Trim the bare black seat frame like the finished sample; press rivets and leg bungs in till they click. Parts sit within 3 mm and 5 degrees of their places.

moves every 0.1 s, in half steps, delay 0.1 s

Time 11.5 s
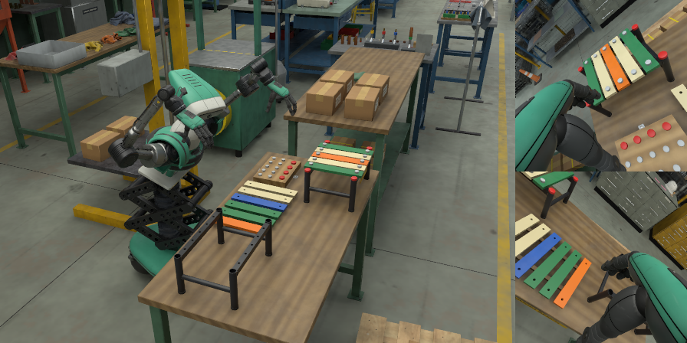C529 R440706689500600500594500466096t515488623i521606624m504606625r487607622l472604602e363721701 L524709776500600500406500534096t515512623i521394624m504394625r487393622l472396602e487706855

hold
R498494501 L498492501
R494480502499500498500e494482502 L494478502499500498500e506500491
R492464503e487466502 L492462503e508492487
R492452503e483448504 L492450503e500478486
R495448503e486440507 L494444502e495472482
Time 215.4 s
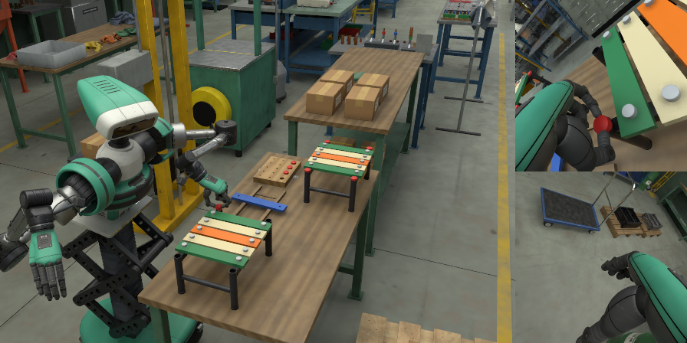C529 R364717506500600500535500406096t515488623i521606624m504606625r487607622l472604602e305730556 L461754647510599503403509523011t517472607i518436608m506455562r490458556l478458551e465715730

Lt501495497r500499499
L500498500
L500498500502500499500t501496498i500505498r500499500
Lt500499499i500502499r500500501
L502496499t499501500i500499500r500501500
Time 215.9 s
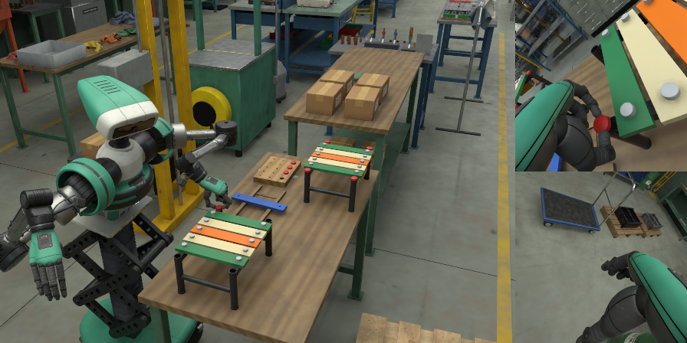C529 R364717506500600500535500406096t515488623i521606624m504606625r487607622l472604602e305730556 L461755647510599504403509523011t518472607i518436608m506455562r490457556l478458551e465715729

Lt499502500
L501492502t499503500i500498500
L507474503t499503500i500498500
L517458508500502500500t499505500i499494500m500501502r500500502l500501501
L549460518498504501500m500501506r500500504l500501503
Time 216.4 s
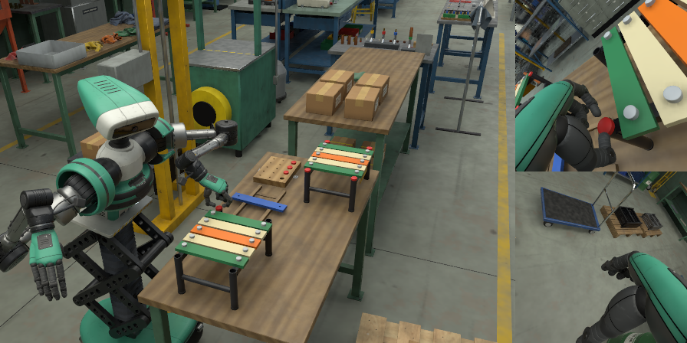C529 R365717506500600500535500406096t515488623i521606624m504606625r487607622l472604602e305730556 L462750647510599503403509523016t517475607i518433608m506455562r490458556l478458551e465712731

L581470529498506501500t500502500r500499505l500501503e477484569
L598482540498506501500m500500506r500501506l501501506e470488576
L599490546498508501500m500500506r500500504l500500504e466496570
L596494548500508500500m500500505l500500503
L593496550500506500500r500500502l500500502
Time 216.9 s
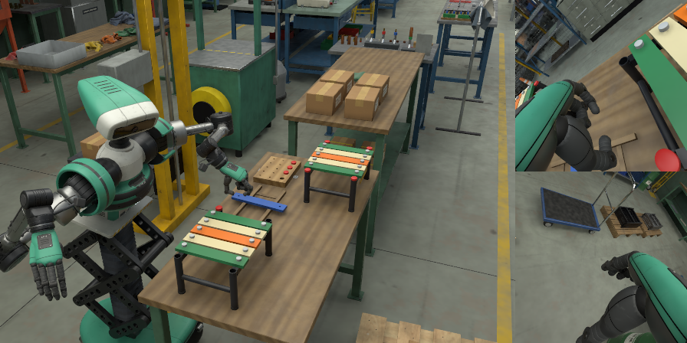C529 R365717506500600500535500406096t515488623i521606624m504606625r487607622l472604602e305730556 L485745656508600502405507529021t517478607i517428608m506456572r490459563l478460557e457710749

L590500557498506501500m500500502
L586500562498508501500
L583500567498508501500r500501501
L579500572500506500500l501501501
L575498577500506500500r500501501
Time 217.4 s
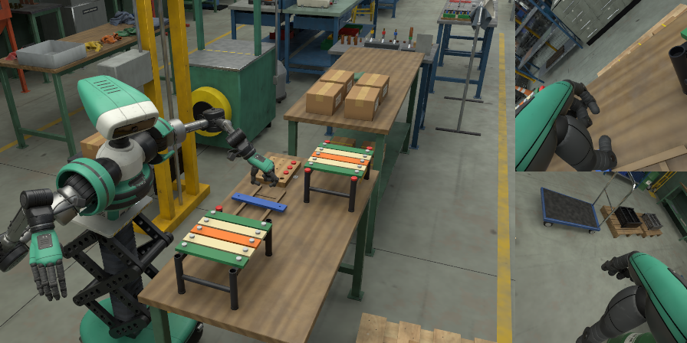C529 R365717506500600500535500406096t515488623i521606624m504606625r487607622l472604602e305730556 L509745673507600501407506536021t517478607i517428608m506456574r490459565l478460559e449711760

L570498581500508500500
L565500584500508500500
L558500588499506503500
L550498594499506503500
L543500597500506500500
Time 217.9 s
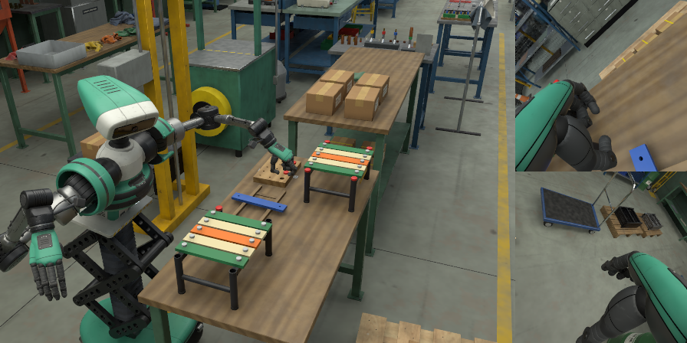C529 R365717506500600500535500406096t515488623i521606624m504606625r487607622l472604602e305730556 L527744696505600501409504542021t517478607i517428608m506456574r490460566l479461560e443711767

L535500600500506500500
L530498603500508500500
L525500604501508502500
L520500603501508502500
L512500606501506502500
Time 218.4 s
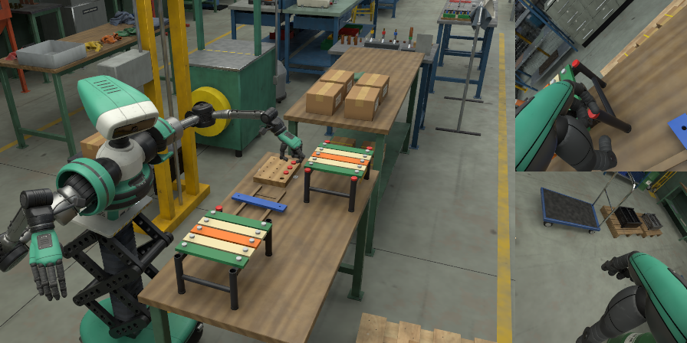C529 R365717506500600500535500406096t515488623i521606624m504606625r487607622l472604602e305730556 L535744724504600500412503548021t517478607i517428608m506456574r490460566l479461560e437710771

L505504606501506502500
L500518602500508500500
L494538594501508502500
L492560583499508503500
L491576572499508503500
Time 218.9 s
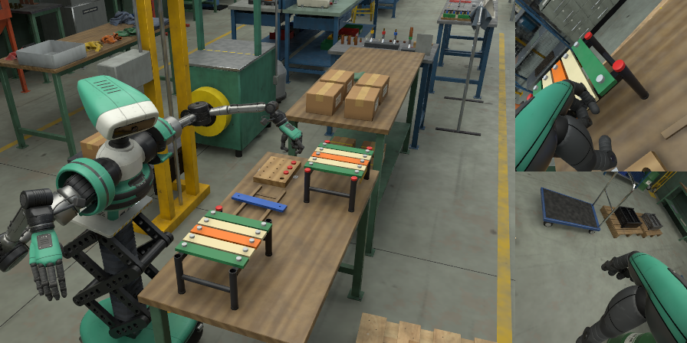C529 R364717506500600500535500406096t515488623i521606624m504606625r487607622l472604602e305730556 L535750751502600500416502554021t517478607i517428608m506456574r490460566l479461560e433710774

L488584564501506502500
L488588557501506502500
L489588554501508502500
L491586547501508502500
L492572535
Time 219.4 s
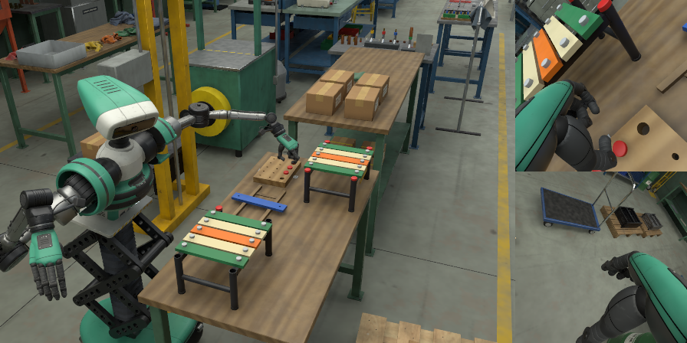C529 R364717506500600500535500406096t515488623i521606624m504606625r487607622l472604602e305730556 L532774767500600500420500560021t517478607i517428608m506456574r490460566l479461560e434713774

L495554521
L497528509
L499508503
hold
hold
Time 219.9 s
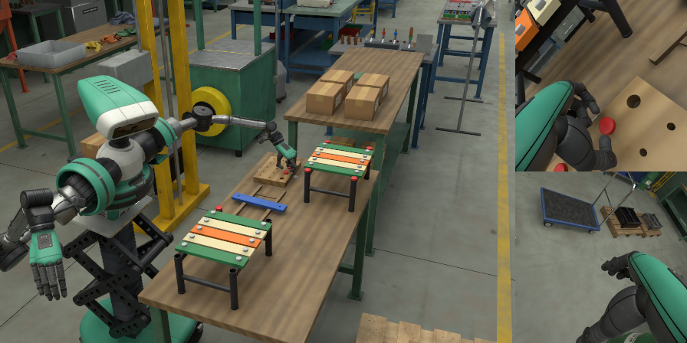C529 R365717506500600500535500406096t515488623i521606624m504606625r487607622l472604602e305730556 L532783771500600500420500561021t517478607i517428608m506456574r490460566l479461560e435715773

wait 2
L501506497
L501516497
L499520498
L500516500t500497500i500503500
L500508500t501495500i501506500
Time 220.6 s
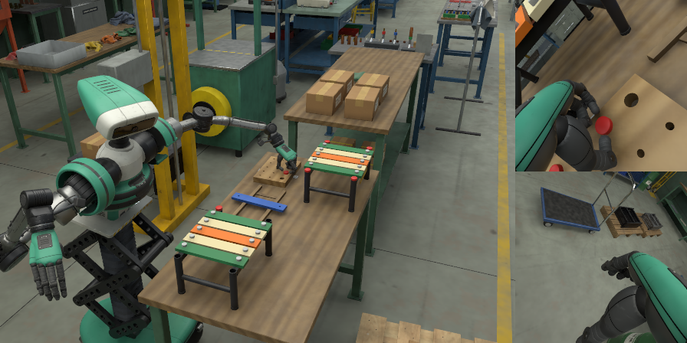C529 R365717506500600500535500406096t515488623i521606624m504606625r487607622l472604602e305730556 L532787771500600500420500561021t517478607i517429608m506456574r490460566l479461560e436717772

L500504500
Li500505500
Lt500498500i500505500
Li500505500
Lt499501500i500501500
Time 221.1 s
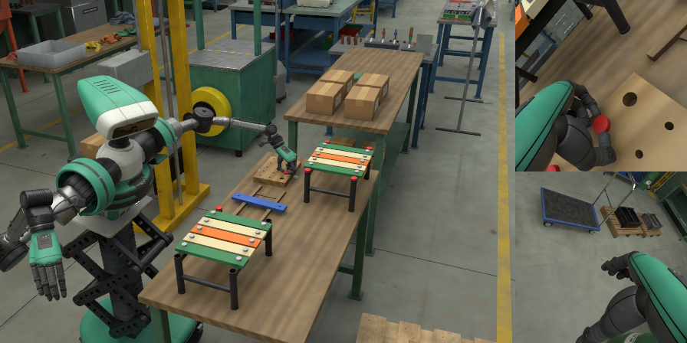C529 R364717506500600500535500406096t515488623i521606624m504606625r487607622l472604602e305730556 L532787771500600500420500561012t518473607i518436608m506456574r490460566l479461560e436717772

Lt500499499i501502499m500500499r500500499l500500499
Lt500496498i501504498m500500497r500500497l500500497
Lt501495498l501500497
Lt501494498i501506498m500500497r500500497
Li501507498m500500497r500500497l501499497
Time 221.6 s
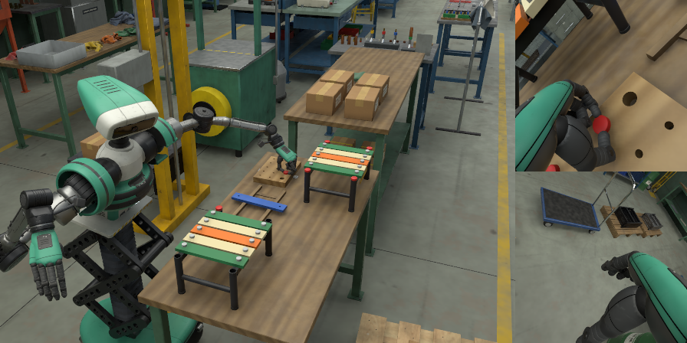C529 R364717506500600500535500406096t515488623i521606624m504606625r487607622l472604602e305730556 L532787771500600500420500561011t518472606i518436607m506456572r490460563l479461557e436717772

L500496500m500500497
L500488500t500495498m500500497r500500497
L500478500m500500497r500500497l500500498
L500470500
L500456500m500500497r500499498l500500498
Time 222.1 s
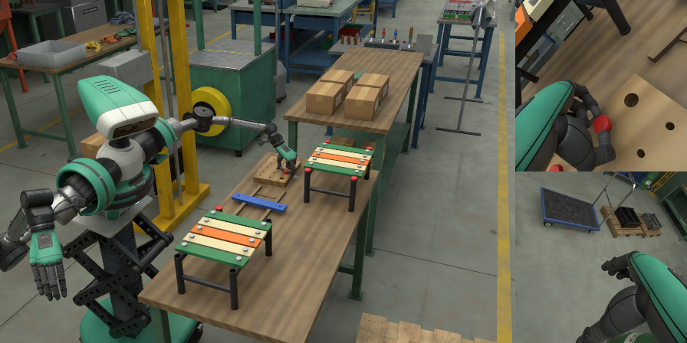C529 R365717506500600500535500406096t515488623i521606624m504606625r487607622l472604602e305730556 L532784771500600500420500561011t518472607i518436608m506456567r490460559l479460553e435715773

L501442494
L502426479m500500497r500499498l500499499
L507414464
L509408450
L510408444m500499499r499499499l500499499
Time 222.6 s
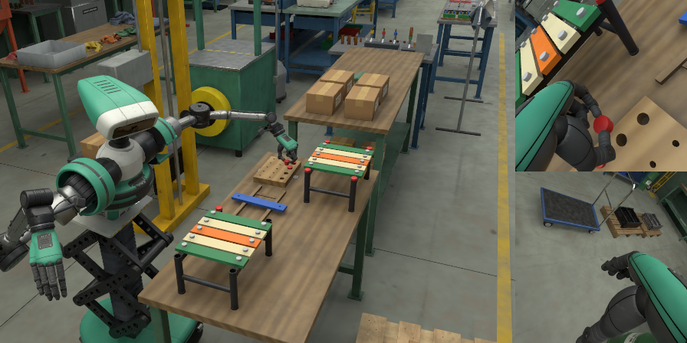C529 R364717506500600500535500406096t515488623i521606624m504606625r487607622l472604602e305730556 L533765765500600500420500561011t518472607i518436608m507456563r491459557l479459552e433711774

L510414437500498500500
L510424430
L511444417r500498500
L510464406498498501500
L505482397
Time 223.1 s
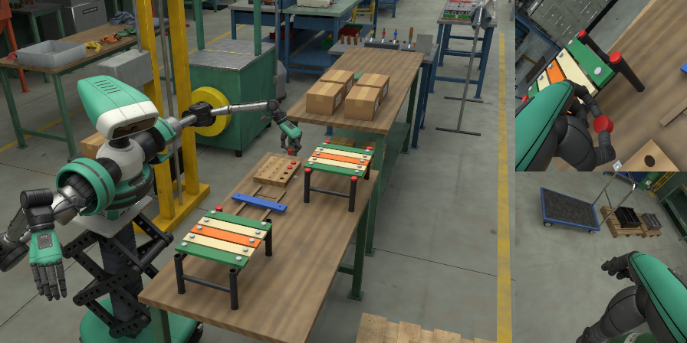C529 R364717506500600500535500406096t515488623i521606624m504606625r487607622l472604602e305730556 L535746746500600500420500559011t518472607i518436608m506455563r490458556l478458551e437711772

L502494394
L500500393
L496500396e524500481
L493500395499498498500
L491498395
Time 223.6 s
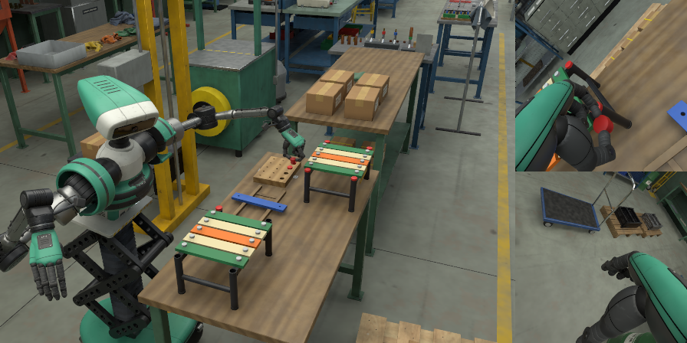C529 R365717506500600500535500406096t515488623i521606624m504606625r487607622l472604602e306731556 L536745717500600500419500559011t518472607i518436608m506455563r490457556l478458551e443712767

L488500394
L485500396
L480500397500498500500
L477500397
L476500398
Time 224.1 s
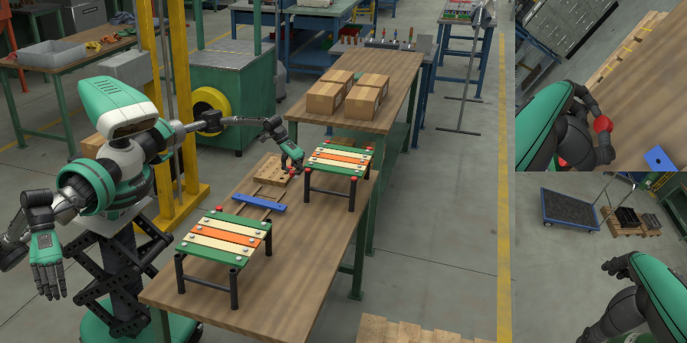C529 R365717506500600500535500406096t515488623i521606624m504606625r487607622l472604602e306731556 L531745688500600500418500557011t518472607i518436608m506455563r490457556l478458551e452714757

L472498400
L470498399500498500500e530498452
L467500399e531496447
L464498401e529500446
L460500404500498500500e526502446
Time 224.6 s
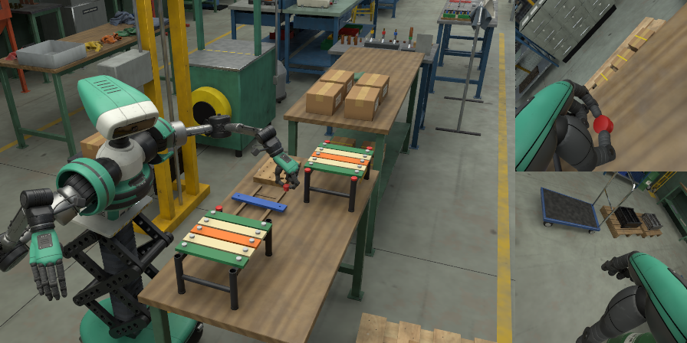C529 R365717506500600500535500406096t515488623i521606624m504606625r487607622l472604602e305730556 L523745661500600500417500556011t518472607i518436608m506455563r490457556l478458551e460715743

L459498405
L454500405
L451500408
L453502414
L465512435498498501500e510500452
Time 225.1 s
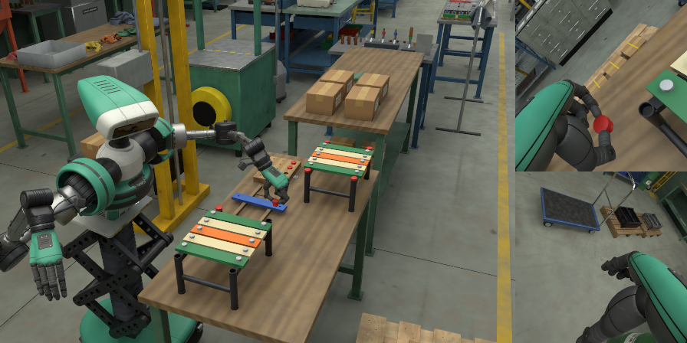C529 R365717506500600500535500406096t515488623i521606624m504606625r487607622l472604602e305730556 L511745635500600500417500556011t518472607i518436608m506455563r490457556l478458551e466715726

L476518458
L488514482
hold
hold
hold
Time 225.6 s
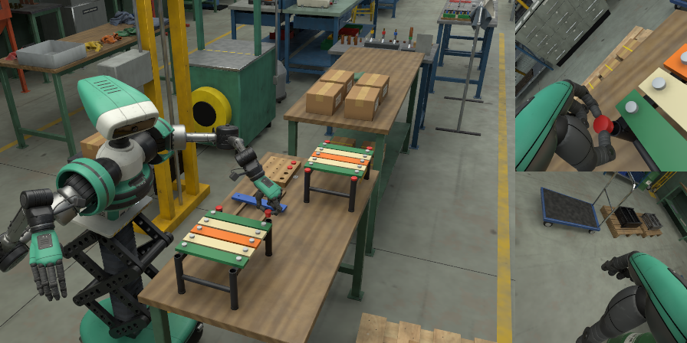C529 R365717506500600500535500406096t515488623i521606624m504606625r487607622l472604602e305730556 L507748627500600500416500555011t518472607i518436608m506455563r490457556l478458551e467716722

L502512499498500497500
L503524498
L502526499499500498500
L501522502
L498520501
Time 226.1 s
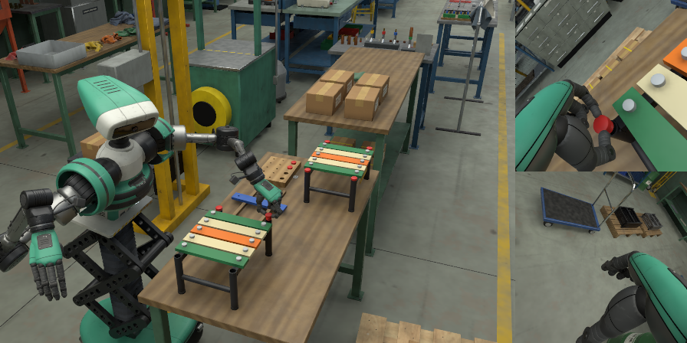C529 R365717506500600500535500406096t515488623i521606624m504606625r487607622l472604602e305730556 L507752627501600499416502555011t518472607i518436608m506455563r490457556l478458551e466718723

L500520500
L503514501
hold
hold
Lt500496498i501506497
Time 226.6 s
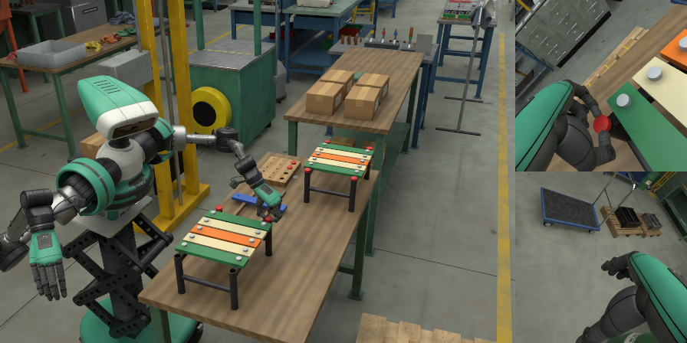C529 R364717506500600500535500406096t515488623i521606624m504606625r487607622l472604602e305730556 L507755627501600499416502555011t518472607i518436608m506455563r490457556l478458551e466719723

L501498502t500499499i500502499
L501496502t500501500i500499500
L501492502t500502500
L503474505t499502500i500498500
L507454514500496500500t499503500i500497500
L524450542500488500500t499505500i499493500m500500502r500501501l500501501e497474524
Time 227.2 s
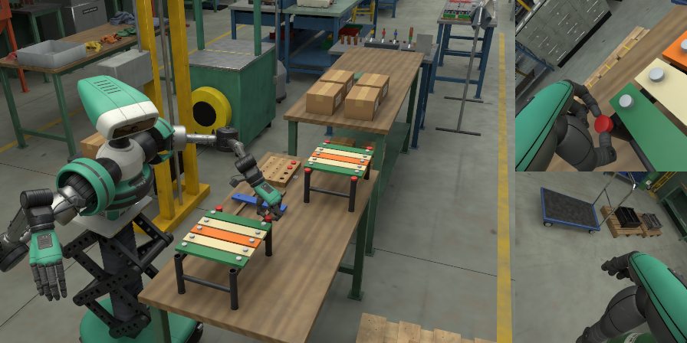C529 R365717506500600500535500406096t515488623i521606624m504606625r487607622l472604602e305730556 L508752628502600499416502554014t518474607i518434608m506455563r490457556l478458551e466717724

L540458572500482500500t499504500m500501506r500500503l501503503
L545472590500480500500m500502507r500502506l500501504
L544484596500478500500i499499499m500501507r500501503l500501503
L544492596500478500500m500500506r500503504l500499504
L544496596501478502500r500501505
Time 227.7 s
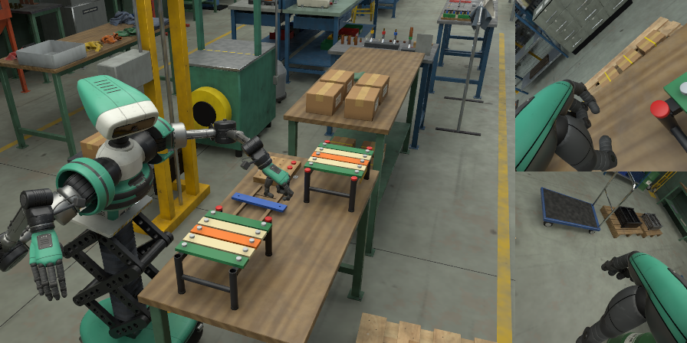C529 R365717506500600500535500406096t515488623i521606624m504606625r487607622l472604602e305730556 L519743649502600499408502539021t517478607i517428608m506457571r490459561l478460555e463714738

L540500596501478502500t500499499l500500503e479492551
L536500599502478499500r500500502e476490550
L533500601502478499500m500500501r500500501l500500501e474494550
L531498602500478500500l501500501
L530500601501478502500
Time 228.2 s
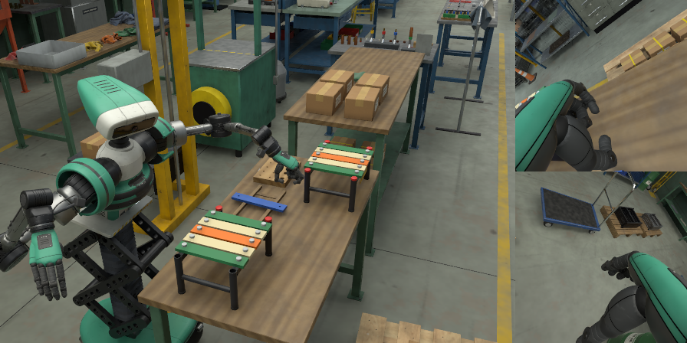C529 R365717506500600500535500406096t515488623i521606624m504606625r487607622l472604602e305730556 L529743676502600500402502519020t517478606i517428607m506457574r490460566l478460558e456713751

L529500602501478502500
L524500602500478500500l500501501
L523498603500478500500
L518500604500478500500
L514500605500478500500
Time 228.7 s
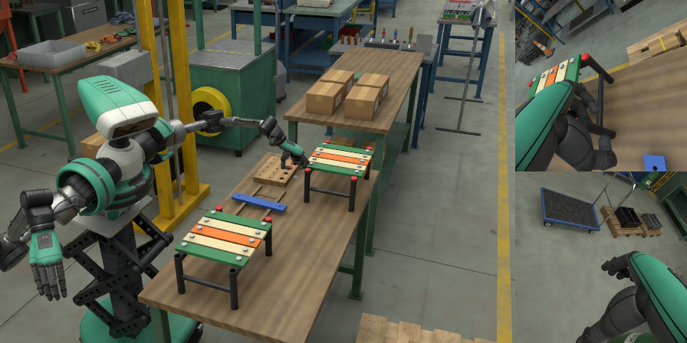C529 R365717506500600500535500406096t515488623i521606624m504606625r487607622l472604602e305730556 L536743704501600500400501498020t517477606i517428607m506457574r490460566l479461560e448713762

L512498606500478500500
L509500605501478502500
L508502606501478502500
L507502605502478499500
L505510603502476499500
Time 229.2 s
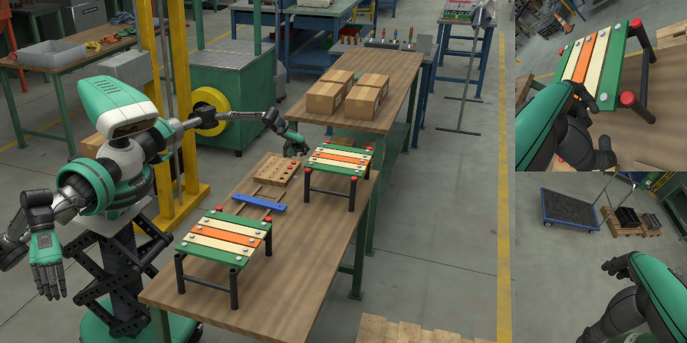C529 R365717506500600500535500406096t515488623i521606624m504606625r487607622l472604602e305730556 L539743733500600500403500477020t517477606i517428607m506457574r490460566l479461560e440711769

L504524601500476500500
L501540597500476500500
L497552592500476500500
L496564583500478500500
L493572575500478500500
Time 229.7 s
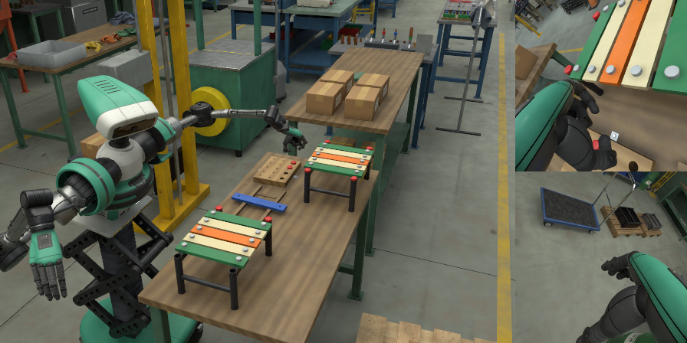C529 R365717506500600500535500406096t515488623i521606624m504606625r487607622l472604602e305730556 L539753759501600500410500456020t517477606i517428607m506457574r490460566l479461560e434711773

L491576572501478502500
L492578569500478500500
L492578566500476500500
L493576563500476500500
L495566545500484500500
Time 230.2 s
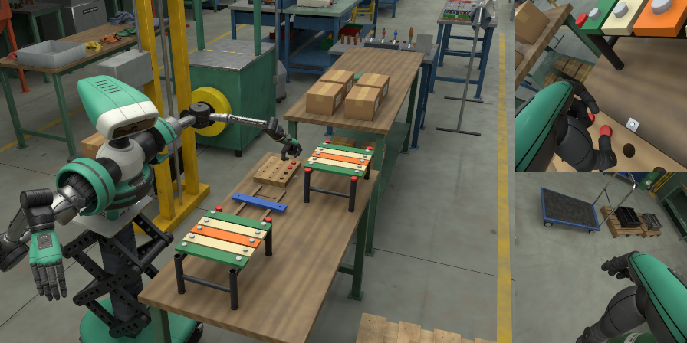C529 R365717506500600500535500406096t515488623i521606624m504606625r487607622l472604602e305730556 L537774779500600500422500438020t517477606i517428607m506457574r490460566l479461560e433713774

L497548527
L498526511
hold
hold
hold
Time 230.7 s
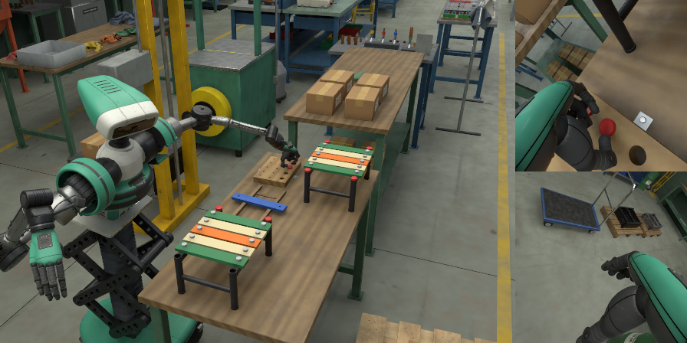C529 R365717506500600500535500406096t515488623i521606624m504606625r487607622l472604602e305730556 L536783784500600500425500434020t517477606i517428607m506457574r490460566l479461560e434715773

hold
L500508500
L499516498
L499518498
L498516501t500498500i500503500
L500510500t500496500i500505500
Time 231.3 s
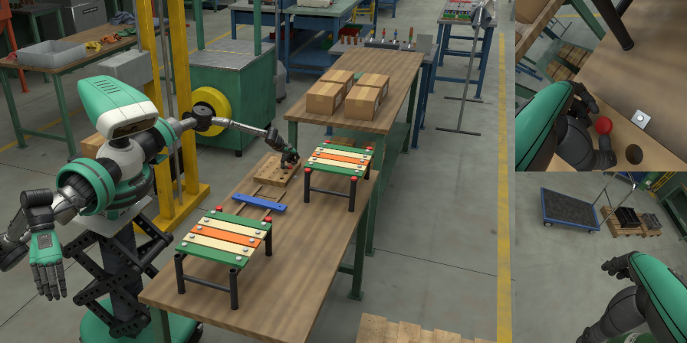C529 R365717506500600500535500406096t515488623i521606624m504606625r487607622l472604602e305730556 L536786784500600500424500434020t517477606i517428607m506457574r490460566l479461560e435716773

L500506500
Lt500497500i500505500
Li500504501
Lt500498501i500504501
L499502498t501498500i500499500
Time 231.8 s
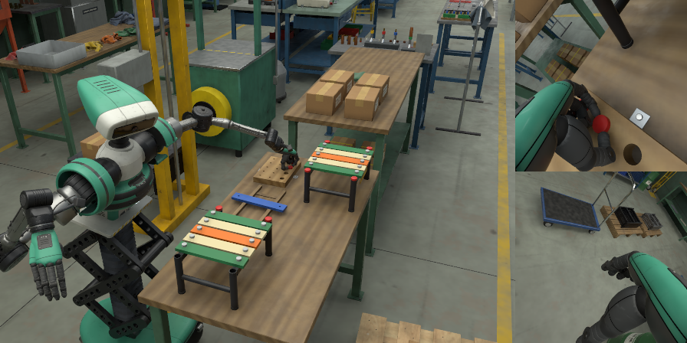C529 R364717506500600500535500406096t515488623i521606624m504606625r487607622l472604602e305730556 L536787784500600500425500434013t517473606i517434608m506457574r490460566l479461560e435716773

Lt500500499i500501499
Lt500498498i501504498m500500498r500500498l500499498
Lt500497498i501507498m500500497r500500497l501500497
Lt500496499m500500497r500500497l501499497
Lt501495499i501506499m500500497r500500497l501499497
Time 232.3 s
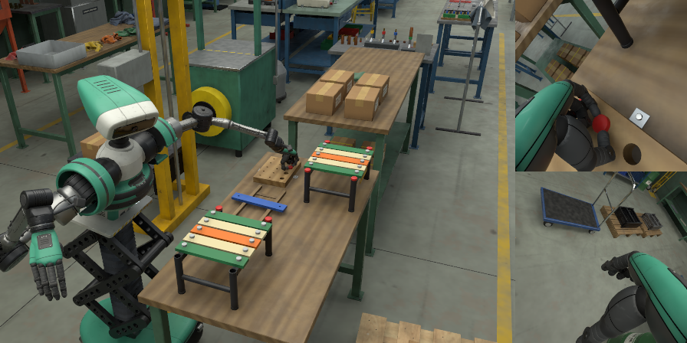C529 R365717506500600500535500406096t515488623i521606624m504606625r487607622l472604602e305730556 L536787784500600500425500434011t517472605i518435607m507456572r490460564l479461557e435716773

L500494500m500500497r500500497
L500486500t501494498m500500497r500500497l500500498
L500478500t500494498i501506498m500500497r500500497l500500498
L500470500m500500497l500500498
L500456500m500500497r500499497l500499498
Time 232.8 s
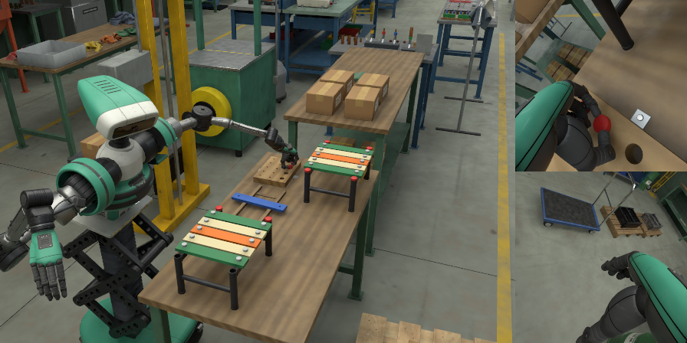C529 R365717506500600500535500406096t515488623i521606624m504606625r487607622l472604602e305730556 L536784784500600500424500434010t518471606i518435608m507456568r490460560l479460554e434715773

L500442493500502500500
L499434467500508500500m500500497l500499498
L499430435500514500500m500499498r499499499
L498434416501516502500
L498438409501518502500
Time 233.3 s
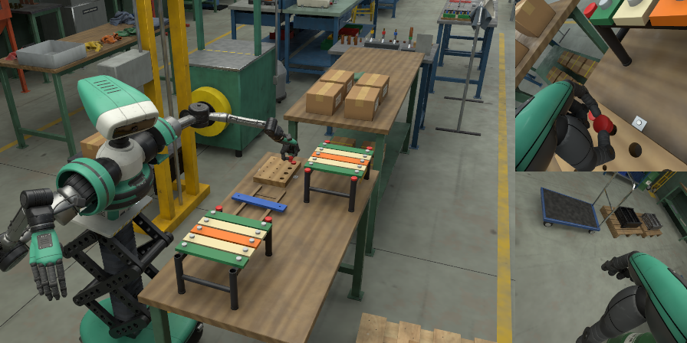C529 R365717506500600500535500406096t515488623i521606624m504606625r487607622l472604602e305730556 L536768774500600500420500440011t517471606i518435608m507456564r490459557l478459551e432711775

L498442409500518500500m500499499r500499499
L498442409500518500500
L498442409498518501500
L498442409498518501500
L496446406500518500500
